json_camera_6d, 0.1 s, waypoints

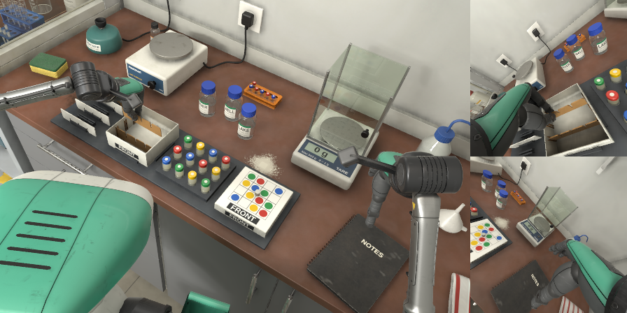R 257 72 741, -7 65 76, 30 -71 64, 96, tips 15 -12 123, 21 106 124, 4 106 125, -13 107 122, -28 104 102. L -254 -109 1026, -4 59 81, -44 72 -55, 0, tips 15 -39 125, 17 -51 125, 6 -45 64, -10 -42 58, -22 -41 52. Base. Camera 1724, 8 -65 -76
{"right": {"position": [0.257, 0.072, 0.741], "rotation": [-0.951, -0.275, 0.144, 0.301, -0.708, 0.638], "gripper": 0.096, "thumb": [0.015, -0.012, 0.123], "index": [0.021, 0.106, 0.124], "middle": [0.004, 0.106, 0.125], "ring": [-0.013, 0.107, 0.122], "little": [-0.028, 0.104, 0.102]}, "left": {"position": [-0.254, -0.109, 1.026], "rotation": [0.899, 0.373, -0.229, -0.436, 0.716, -0.546], "gripper": 0.000, "thumb": [0.015, -0.039, 0.125], "index": [0.017, -0.051, 0.125], "middle": [0.006, -0.045, 0.064], "ring": [-0.010, -0.042, 0.058], "little": [-0.022, -0.041, 0.052]}, "base": [0.000, 0.000, 0.000]}

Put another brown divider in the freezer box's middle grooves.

{"right": {"position": [0.257, 0.071, 0.741], "rotation": [-0.950, -0.281, 0.137, 0.301, -0.706, 0.642], "gripper": 0.096, "thumb": [0.015, -0.012, 0.123], "index": [0.021, 0.106, 0.124], "middle": [0.004, 0.106, 0.125], "ring": [-0.013, 0.107, 0.122], "little": [-0.028, 0.104, 0.102]}, "left": {"position": [-0.255, -0.110, 1.029], "rotation": [0.901, 0.365, -0.237, -0.431, 0.678, -0.596], "gripper": 0.000, "thumb": [0.018, -0.051, 0.121], "index": [0.018, -0.046, 0.124], "middle": [0.006, -0.045, 0.064], "ring": [-0.010, -0.043, 0.057], "little": [-0.021, -0.041, 0.052]}, "base": [0.000, 0.000, 0.000]}
